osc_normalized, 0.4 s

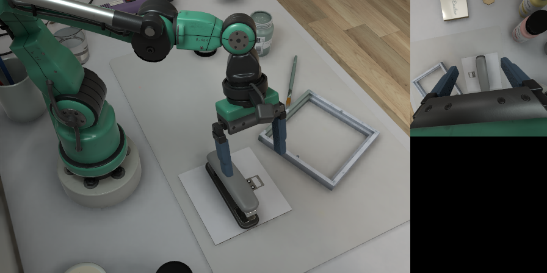R 193 -186 182, 1 -39 -92, -100 -1 0, 76. Camera -32 -467 682, 28 54 -79, 90 -44 2

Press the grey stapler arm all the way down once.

done
